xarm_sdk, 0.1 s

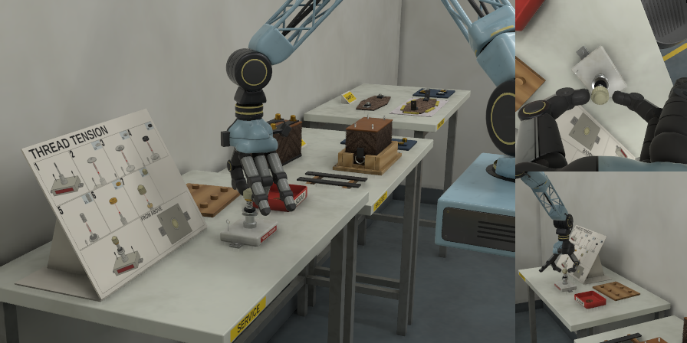R 632 7 91, 0 -2 -100, -82 57 -1, 35, tips 0 -30 158, 30 123 159, 0 28 160, -30 125 157. Camera -93 1389 578, 44 -86 -27, -89 -46 0
arm.set_servo_cartesian([631.8, 6.7, 91.4, -179.7, -0.9, -124.8])
arm.set_gripper_position(198)
arm.move_thumb(0.0, -30.3, 157.8)
arm.move_index(30.3, 123.0, 158.6)
arm.move_middle(0.0, 28.4, 160.1)
arm.move_ring(-30.3, 124.9, 156.9)

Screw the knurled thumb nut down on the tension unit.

arm.set_servo_cartesian([631.7, 6.8, 90.9, -180.1, -0.5, -104.3])
arm.set_gripper_position(196)
arm.move_thumb(0.0, -30.9, 157.3)
arm.move_index(30.3, 124.5, 157.6)
arm.move_middle(0.0, 28.8, 160.3)
arm.move_ring(-30.3, 125.1, 156.8)
